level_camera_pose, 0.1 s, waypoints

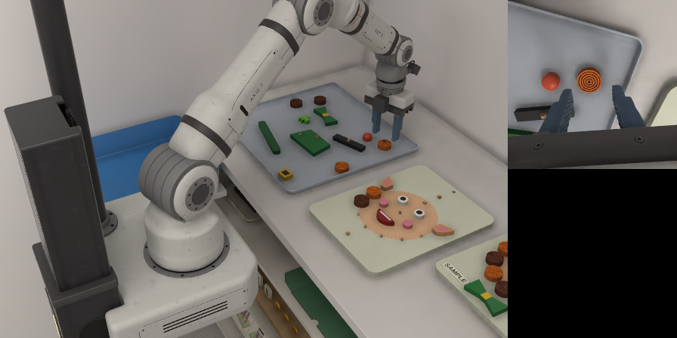R 301 914 1422, 0 100 -1, 73 -1 -69, 46. Base. Camera 1808, -2 58 81, 100 3 0
R575728605500600499573499431046 B500500500

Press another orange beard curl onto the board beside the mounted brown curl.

R576729607500600500573500432046
